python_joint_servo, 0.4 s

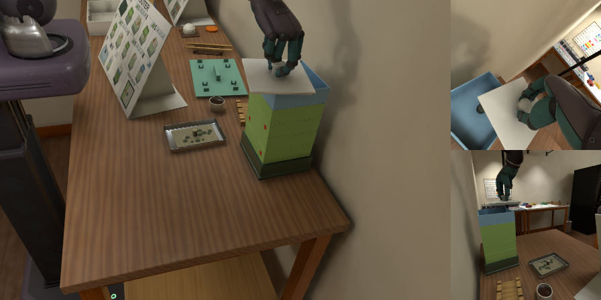R joints -15 33 -48 94 -6 35 52, 540 -268 299, 1 -3 -100, 33 -94 3, 15, tips 15 28 124, 23 58 125, 6 57 125, -10 42 56, -22 42 51. Torso joints 844. Base. Camera 247 -830 625, 24 70 -67, 96 -27 6
arm.servo_j([-0.254, 0.580, -0.846, 1.646, -0.110, 0.602, 0.913])
arm.gripper.move(0.015)
arm.move_thumb(0.015, 0.028, 0.124)
arm.move_index(0.023, 0.058, 0.125)
arm.move_middle(0.006, 0.057, 0.125)
arm.move_ring(-0.010, 0.042, 0.056)
arm.move_little(-0.022, 0.042, 0.051)
torso.move(0.844)
base.move(0.000, 0.000, 0.000)

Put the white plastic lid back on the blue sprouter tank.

arm.servo_j([-0.216, 0.594, -0.718, 1.611, -0.095, 0.506, 0.780])
arm.gripper.move(0.001)
arm.move_thumb(0.017, 0.043, 0.120)
arm.move_index(0.022, 0.049, 0.122)
arm.move_middle(0.006, 0.050, 0.122)
arm.move_ring(-0.010, 0.043, 0.055)
arm.move_little(-0.021, 0.042, 0.051)
